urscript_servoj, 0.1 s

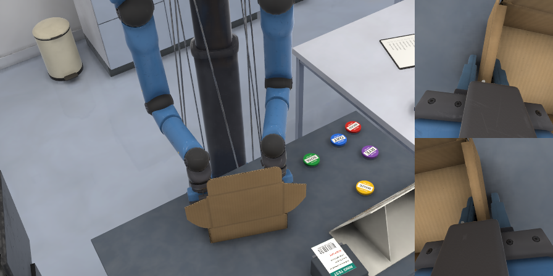R joints -26 0 98 -6 -77 17, 478 -46 22, 36 6 -93, 17 -99 0, 26. L joints -8 -11 109 -6 -78 18, 438 190 22, 35 6 -94, 17 -98 0, 26. Torso joints 702. Base. Camera 1525 113 1412, -72 -8 -69, -1 99 -11
servoj([-0.4584, -0.0054, 1.7116, -0.1114, -1.3479, 0.2930]) # right
rq_move(184) # right
servoj([-0.1375, -0.2007, 1.9086, -0.1081, -1.3657, 0.3151]) # left
rq_move(185) # left
set_torso([0.702])
set_base([0.000, 0.000, 0.0000])

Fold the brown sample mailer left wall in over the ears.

servoj([-0.4587, -0.0048, 1.7760, -0.1085, -1.4060, 0.2845]) # right
servoj([-0.1379, -0.2087, 1.9774, -0.1109, -1.4076, 0.3088]) # left
set_base([0.000, 0.000, 0.0001])
